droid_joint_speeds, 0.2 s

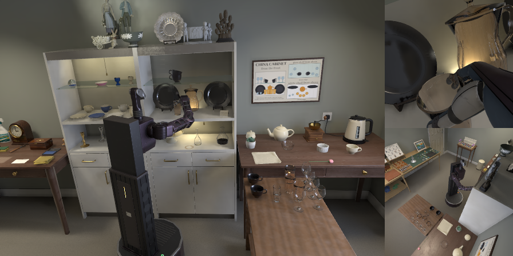R joints 82 6 -51 60 63 -52 68, 675 122 1173, 5 85 -52, 100 -6 0, 66, tips 14 -2 106, 18 78 107, 4 77 106, -11 74 102, -23 74 92. Torso joints 659. Base. Camera -1185 -1254 1790, 78 52 -35, 53 -84 -6

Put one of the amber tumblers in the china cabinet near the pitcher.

[0.01, 0.00, 0.00, -0.01, 0.01, -0.01, 0.00, 0.13, 0.006, -0.085, -0.011, 0.000, 0.041, -0.003, -0.001, 0.061, 0.003, 0.000, 0.033, 0.000, 0.000, 0.014, -0.008, 0.000, 0.000, 0.000, 0.00]
